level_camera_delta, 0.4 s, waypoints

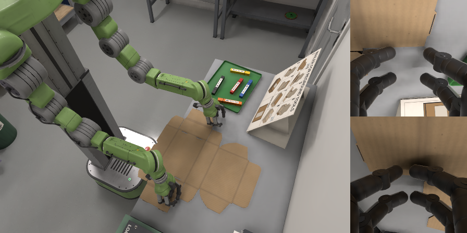R -102 1077 295, 23 93 -29, 48 15 86, 7, tips 18 -14 143, 18 9 141, -18 9 142, -18 -9 142. L 130 1074 688, 39 92 -2, 39 -14 91, 32, tips 18 24 146, 18 -23 147, -18 -23 147, -18 23 147. Base. Camera 1900, -7 83 55, 100 9 0

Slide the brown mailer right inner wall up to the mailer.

R470501537503500507528t500490503i500518506m500515505r500485505 L454503542504500507501t500500500i500499500m500499500r500501500 B500500500
